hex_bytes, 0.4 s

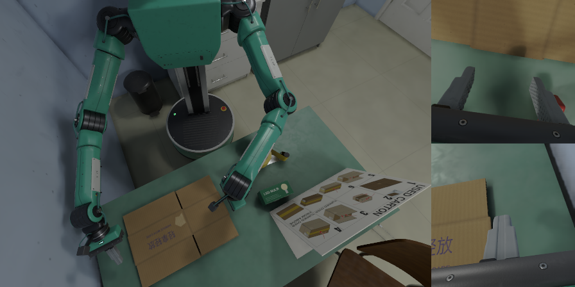R -375 807 -94, 34 64 -69, -89 0 -45, 0. L 33 820 122, -8 100 -4, -44 0 90, 70. Base. Camera 1658, -3 91 41, 100 3 0

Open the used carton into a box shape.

6A67D48EA800800800FF57EA85E99B8007FE7E35D1800800800
